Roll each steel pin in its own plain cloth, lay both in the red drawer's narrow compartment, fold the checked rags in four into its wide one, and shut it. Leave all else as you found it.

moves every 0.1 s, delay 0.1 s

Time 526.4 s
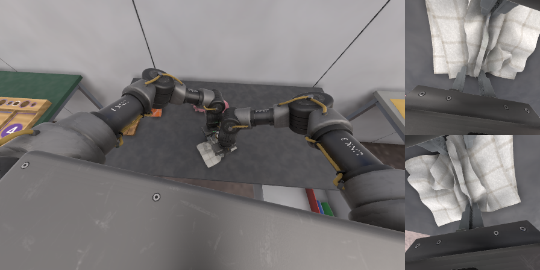C560 R525679322500600500590500544003e577579314 L513679348501600499411500455028e461578339 E512560

L500500500500500500514
hold
hold
hold
L500500500501500500514
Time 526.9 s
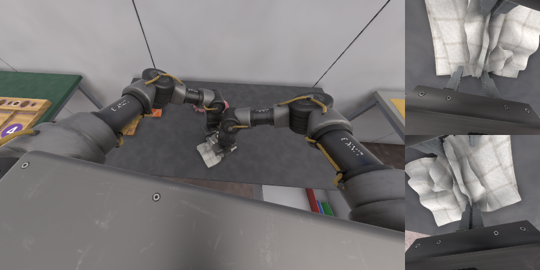C560 R525679322500600500590500544003e577579314 L513679348501600499411500455042e461578339 E512560

hold
hold
hold
L500500500500500500514
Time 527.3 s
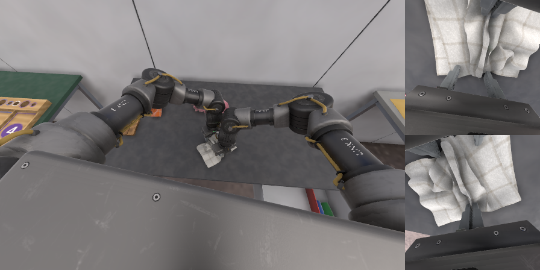C560 R525679322500600500590500544003e577579314 L513679348501600500411501455056e461578339 E512560

L500499500
hold
hold
hold
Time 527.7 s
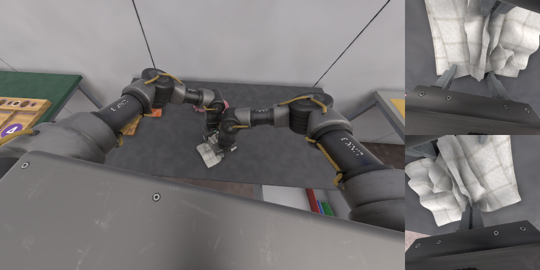C560 R525679322500600500590500544003e577579314 L513679348501600500411501455070e461578339 E512560

hold
R501502500500500500514
R501501500500500500517
R501500499
R500499500500500500514
R500498500
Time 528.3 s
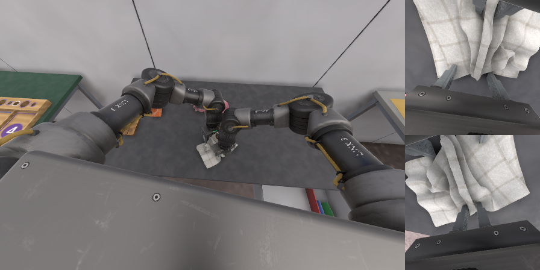C560 R525679322500600500590500545027e577579314 L512679348501600500411501455070e461578339 E512560

R500496500500500500508 L500498500
R500489500 L500490500
R500481500500500500507 L500481500
R500476500 L499476500
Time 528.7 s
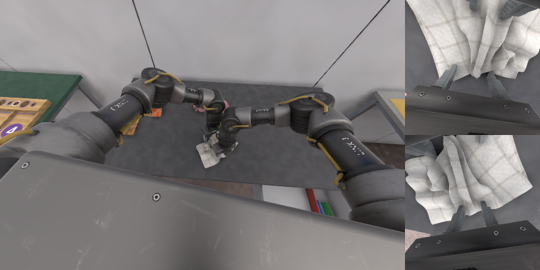C560 R525677322500600500590500545044e578577314 L513677348501600500411501455070e460576340 E512560

R500477500 L499476500
R500485500 L500484500
hold
hold
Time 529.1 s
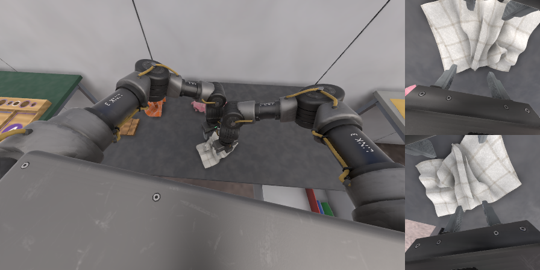C560 R525669322500600500589500545045e579573316 L512669348501600500411501455070e459572342 E512560

hold
L500500499
R500500500500499500504 L499499498500499500503
R504498502500493500500 L493498496500493500500
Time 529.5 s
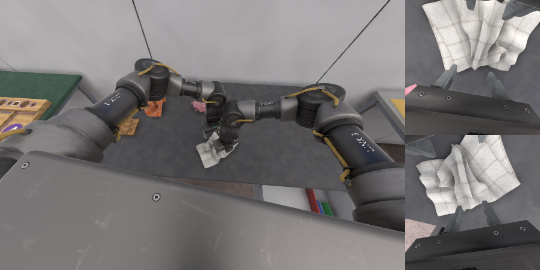C560 R525669322500600500589500545045e579573315 L512669348501600500411501455070e458572342 E512560

R509497504500486500509 L487497494500486500500
R512496506500481500500 L483497492499481500500
R512497507500480500504e508489501 L484497491499480500500
R511497508500481500500e505487502 L484497491500481500500
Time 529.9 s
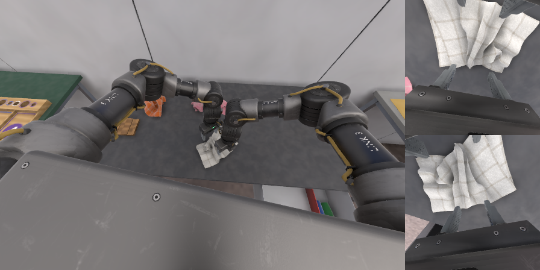C560 R529668324500600500580500561058e582570316 L508668345501600500421500439073e452573343 E512560

R510497508500481500504 L485498491500481500504
R510498508500480500500 L486498491500481500500e487499502
R510498508500480500504 L488498491499480500505e491493503
R509499508500481500500 L490498490500480500500e492495502
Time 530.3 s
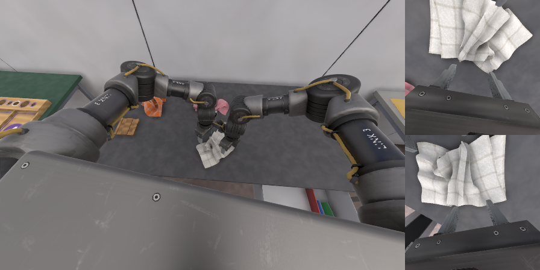C560 R533667327500600500561500579066e584566316 L502667342501600500439501421078e446573344 E512560

R508499508500481500504 L490499489500480500500e491500501
R506499509500481500500 L492499489500481500500
R504499509501481500504 L493500490499481500504e495502500
R504499510501480500500 L495500490499481500500e497500500
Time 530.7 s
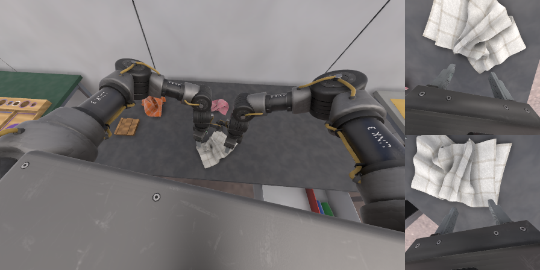C560 R535667330500600500538501592074e584563317 L499667338501600500462501407082e443573344 E512560

R504500510500481500503 L496500489500481500500e500497501
R503500511500481500500 L497500489500481500500e500500500
R503501510500481500503 L497501489500481500503e498501500
R503501511500481500500 L497501489499481500500e501499500
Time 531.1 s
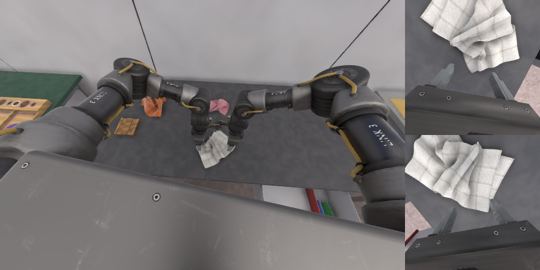C560 R537667334500600500513500599080e583561317 L497667334501600500487500401085e442573344 E512560

R502502512500481500504 L497502488499481500500e502496501
R503502512500481500500 L498502488500481500500
R503502512501481500503 L498502488500481500503
R503502512501481500500 L498502488500481500500
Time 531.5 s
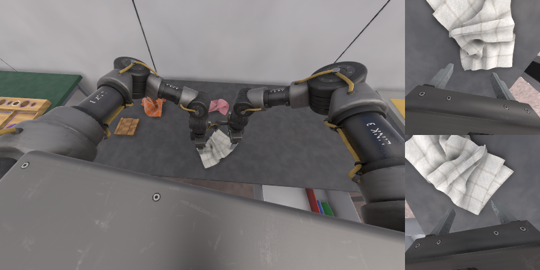C560 R538668339500600499487500599087e581560318 L496667329501600500513500401088e442573344 E512560

R502502513500481500503 L498503488499481500500
R501503513500481500500 L499504488499481500500e504502499
R501504512500482500500 L499504489500482500500e506495501
R500503508500488500500 L500502493500488500500
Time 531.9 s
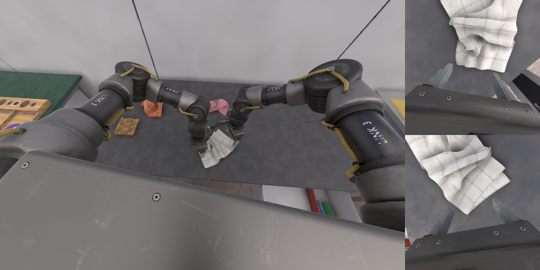C560 R539669344500600500462500593090e578559318 L495669325501600500538499408088e444574344 E512560

R501501504 L500501496500495501503
hold
L500499500500501500500
hold
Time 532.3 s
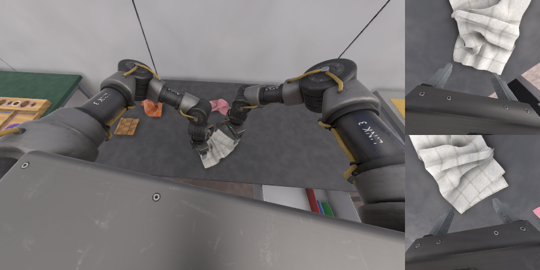C560 R539669345500600499455500589090e577559318 L495669323500600500545500411091e444574344 E512560

hold
hold
R498504500500493500503e499504499 L503504498500502500500
R496508500500485500507e497510499 L505509497500503500506
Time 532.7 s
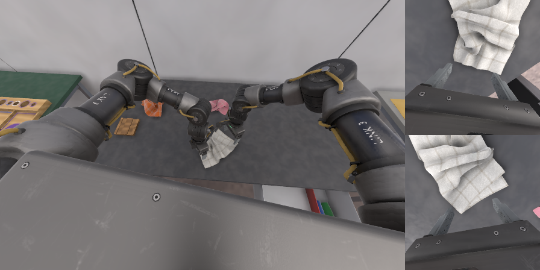C560 R539669345500600500455500589090e577559318 L495669323501600500544500410091e444574344 E512560

R494511500500480500500e495515499 L507512496500504500500
R494511501501480500509e497514498 L508511496500504500503
R494511501501480500500 L508511496500505500500
R494511501500480500503 L507511495500505500504
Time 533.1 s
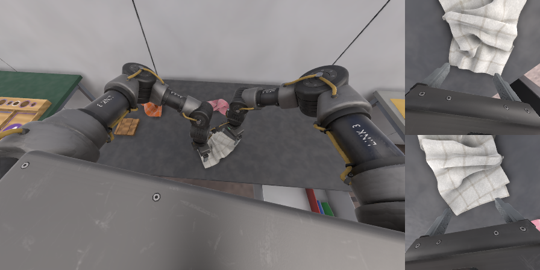C560 R537673345500600500434500575100e575565318 L498673322501600500540499408099e448577342 E512560

R494511501500480500500e491509499 L507511496500505500500
R494511500500481500500e494512498 L507511496500504500500
R496512500500487500500 L505511498
R499511500 L503511498
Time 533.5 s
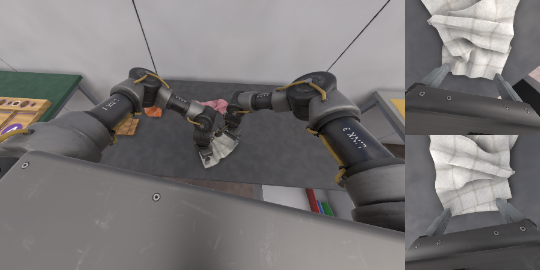C560 R534678346500600500417500555103e572569318 L501678320500600499534499406103e451580341 E512560

R500509500 L500508500
R500505500 L499506500
R499504500 L499504500
R500503500
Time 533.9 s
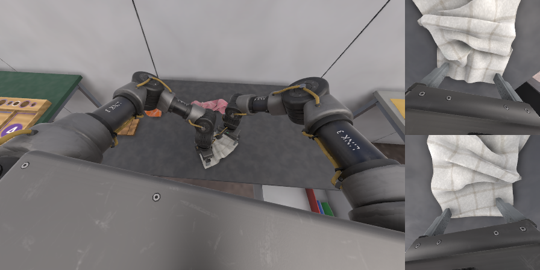C560 R534681346500600500416500554103e571571317 L501681320500600500534500406103e451582340 E512560

R502503500500503500500 L498503500
R504504501500505500500 L495503499500499500500
R506504501500506500500 L493503499
R508504501500507500500 L493503498499498500500
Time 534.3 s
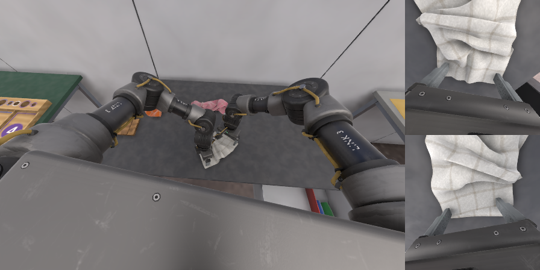C560 R535681347500600500418500557103e571571317 L500681320501600500534500406103e450582340 E512560

R510504501500508500500 L492503498
R511504502500509500500 L491503498500498500500
R512504502500509501500 L490503498500498500500
R511504502500510501500 L490503498499498500500
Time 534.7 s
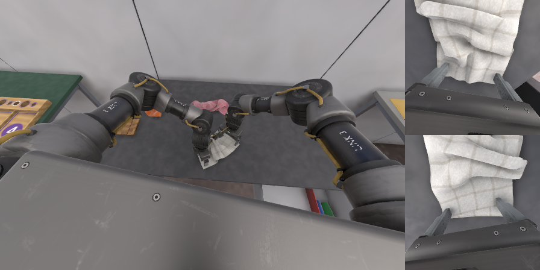C560 R538681347500600500424500565103e575572317 L498681320501600501536500407103e447583341 E512560

R511504502500510500500 L490503498499498501500
R511504503500510500500 L490503498499498501500
R512504503500510500500 L489503497500497500500
R512504502500510500500 L489503497500497500500
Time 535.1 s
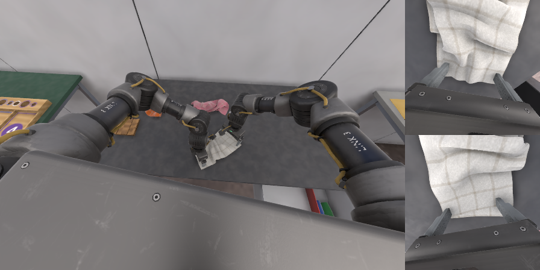C560 R542681348500600500433500574103e578572316 L494681319501600500539500408103e444583341 E512560

R512504502500510500500 L490504497
R512504502500510500500 L490504498499498501500
R512504502500510500500 L489503498499498501500
R511504502500509500500 L489503498499498500500
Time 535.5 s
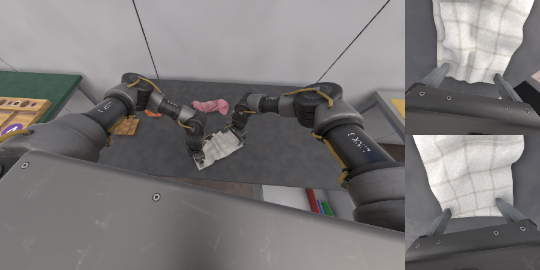C560 R546681349500600500443500582103e581573316 L491681318501600500542500409103e441583341 E512560

R509504502500507500500 L491504498500498500500
R508504502500506500500 L493504498
R507504501500505500500 L494504498e499500500
R507504501500505500500 L494504499499499501500
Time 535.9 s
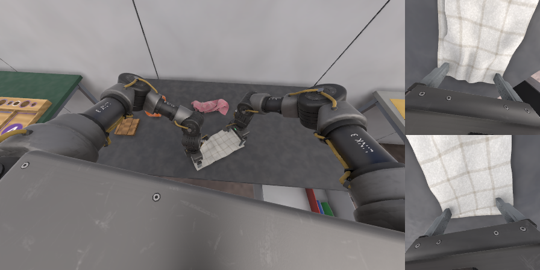C560 R549681350500600500450500587103e583573315 L488681318501600501543500410103e439583341 E512560

R506504501500505500500 L494504499
R506504501500504500500 L494504499499499501500
hold
hold
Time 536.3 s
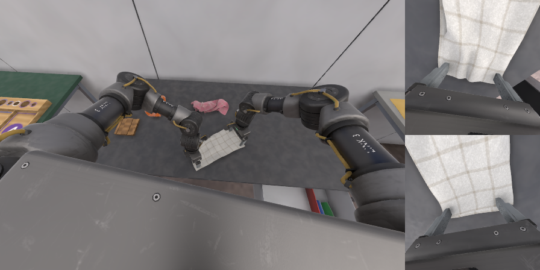C560 R550681350499600500455500589103e584574315 L487681317501600500544500410103e438583342 E512560

hold
L497504500499499500503
L497503501499499500507
L496503501
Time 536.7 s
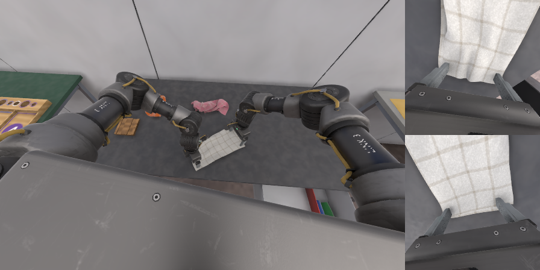C560 R550681350499600500455500589103e584574315 L487681318501600500545500411104e437583342 E512560

R503503500 L497502502
R503497500 L497496501499500501496
R502490500 L498489501499500501491
R501483501 L500483500500500500500
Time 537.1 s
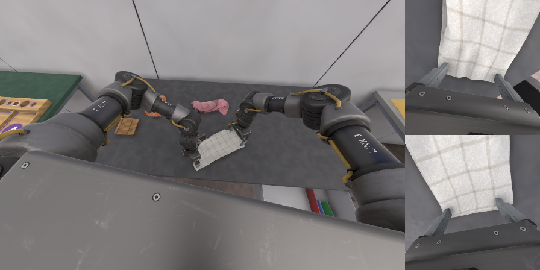C560 R551679349499600500455500589103e585572314 L486679317500600500545499411101e437581341 E512560

R499481500 L501482500
R500487499 L500488499
R500495499
hold
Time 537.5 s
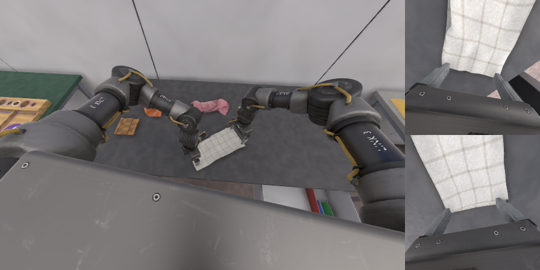C560 R550674349500600500455500589103e587569315 L486674318501600500545500411101e437578343 E512560

L500500501500500500503
hold
hold
hold
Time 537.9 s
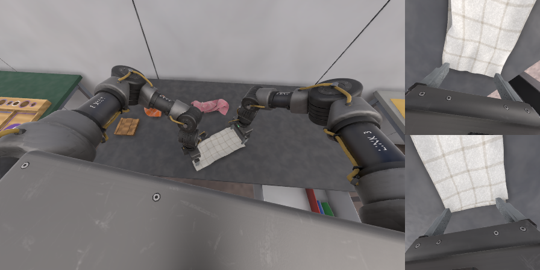C560 R550674349499600500455500589103e587569315 L486674318501600500545500411104e437578343 E512560

hold
L500501500
hold
hold
hold
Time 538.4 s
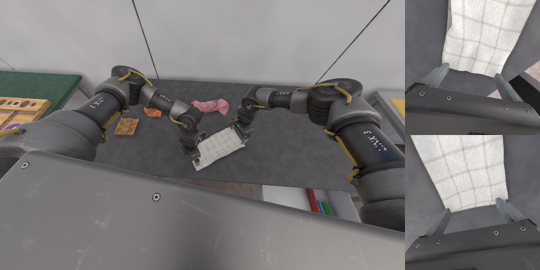C560 R550674349499600500455500589103e587569315 L486674318501600500545500411104e437578343 E512560

R497498493500508500497 L504498505500507500496
R495496487500515500500e506498499 L507496510500514500493
R494496482500519500500 L510495513500519500500
R494496483500519500494 L510496513500519500497
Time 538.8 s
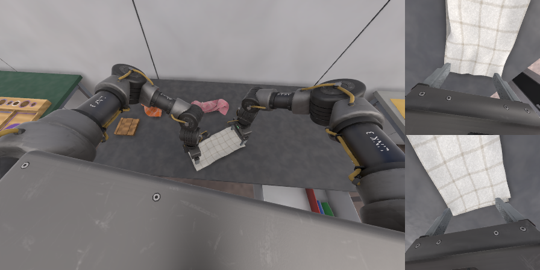C560 R549673345500600500470500595100e589569314 L488673321501600500531500405097e438576343 E512560

R493497483500519500500 L510497513500519500500
R493497484499519500497 L510497514500519500497e511490502
R492498483499519500500 L510498513500520500500e512490502
R492499484500519500497 L511498513500519500497
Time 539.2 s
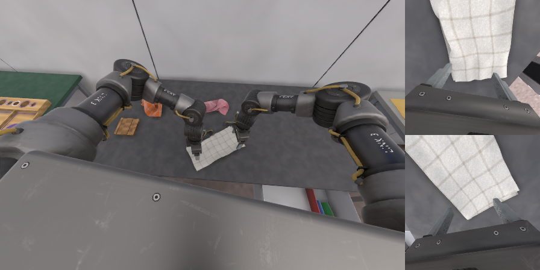C560 R546672339500600500495500600091e591571313 L492672326500600500505500400091e442573344 E512560

R492499485500519500500 L512499513500519500500
R492499486500519500497 L512499513500519500497
R492500487499519500500 L511499512501519500500
R491500487499519500497 L512499512501519500500
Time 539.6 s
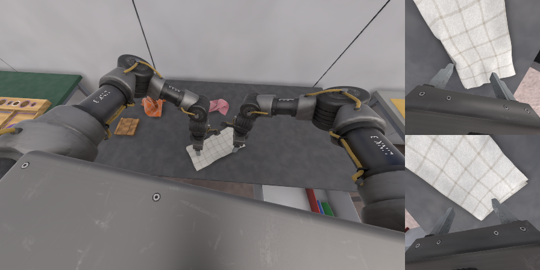C560 R543672333500600500521500598085e592573312 L497672331500600500479500402085e446570344 E512560

R491500488500519500500 L512500512500519500500
R490501488500519500500 L513501512500519500495
R490502488500519500500 L513502512500519499500
R490502489500519500495 L514502512500519499500
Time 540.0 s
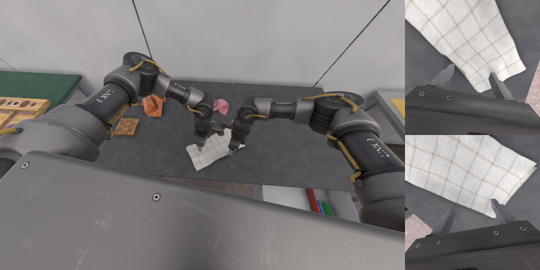C560 R539672329500600500546500589082e591577311 L501672336500600500455500411080e451569344 E512560

R490503489500519500500e494506500 L514503512500519500500e517494498
R488504489500519500500 L514503512501519500495
R488505490500519500500 L515504511501519500500
R488505491500519500495e491507500 L515505511500519500500
